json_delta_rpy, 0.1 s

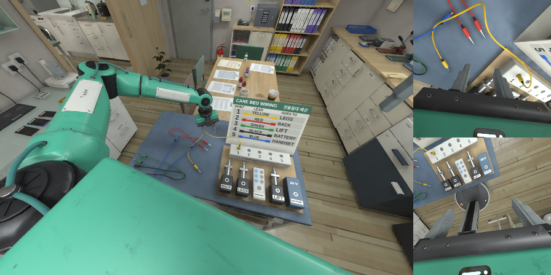R 438 -247 587, 0 0 -100, 0 -100 0, 110. L 576 215 164, -7 -19 -98, 63 -77 11, 44. Base. Head 24 52. Camera 125 29 744, 56 25 -79, 41 -91 0

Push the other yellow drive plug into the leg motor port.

{"right": {"position": {"x": -0.2, "y": 0.8, "z": 0.2}}, "left": {"position": {"x": -26.9, "y": 8.1, "z": -5.9}, "rotation": {"roll": -4.3, "pitch": 5.2, "yaw": 3.3}}}
